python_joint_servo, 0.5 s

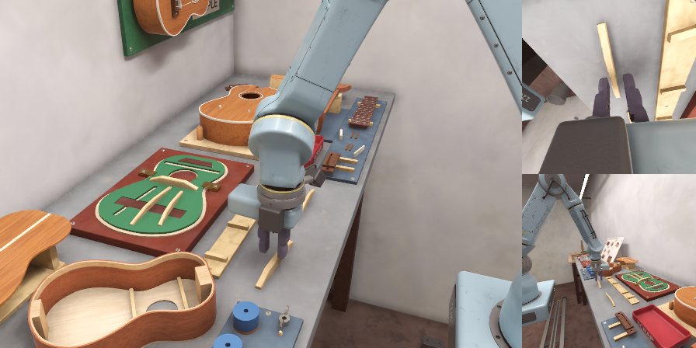R joints 12 30 13 129 -24 27 -77, 447 -14 35, 0 0 -100, 99 -10 0, 19. Torso joints 524. Base. Camera 282 548 488, 29 -82 -49, -94 -34 2
arm.servo_j([0.217, 0.515, 0.227, 2.248, -0.412, 0.473, -1.340])
arm.gripper.move(0.019)
torso.move(0.524)
base.move(0.000, 0.000, 0.000)

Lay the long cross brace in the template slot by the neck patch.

arm.servo_j([0.197, 0.550, 0.204, 2.253, -0.418, 0.425, -1.309])
